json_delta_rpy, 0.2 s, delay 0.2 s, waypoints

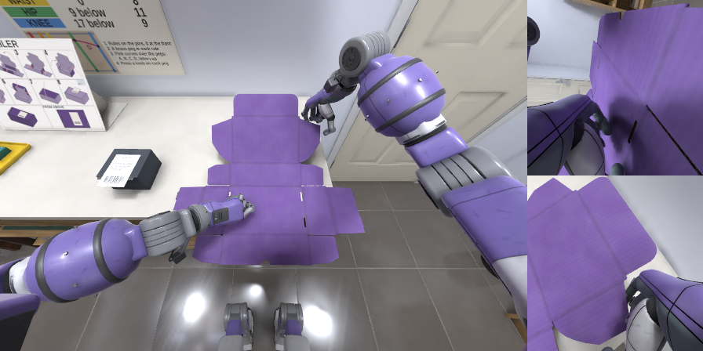R 577 -165 119, -27 -16 -95, 81 49 -31, 38, tips 15 11 113, 15 83 114, 6 44 74, -10 40 66. L 387 89 3, 72 1 -70, -1 100 0, 26, tips 15 -18 106, 16 -76 107, 6 -44 74, -10 -40 66. Base. Head 0 56. Camera 158 0 491, 56 0 -83, 0 -100 0

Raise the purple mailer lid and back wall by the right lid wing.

{"right": {"position": {"x": -63.4, "y": -6.8, "z": 58.2}, "rotation": {"roll": 8.3, "pitch": 2.8, "yaw": 14.0}, "thumb": {"thumb_x": -0.1, "thumb_y": 0.5, "thumb_z": -0.2}, "index": {"index_x": 0.3, "index_y": -2.0, "index_z": -1.1}, "middle": {"middle_x": 0.0, "middle_y": -0.8, "middle_z": 0.0}, "ring": {"ring_x": 0.0, "ring_y": 0.2, "ring_z": -0.1}}, "left": {"position": {"x": 0.0, "y": 1.1, "z": -10.9}, "rotation": {"roll": 0.6, "pitch": 0.7, "yaw": -0.1}, "grip": 0.28, "thumb": {"thumb_x": 2.2, "thumb_y": -0.1, "thumb_z": 0.9}, "index": {"index_x": 0.0, "index_y": 0.6, "index_z": 0.9}, "middle": {"middle_x": 0.0, "middle_y": 0.1, "middle_z": -0.7}, "ring": {"ring_x": 0.0, "ring_y": 0.8, "ring_z": 0.1}}, "base": {"forward": 0.2, "left": 0.1, "turn_left": 0.0}}
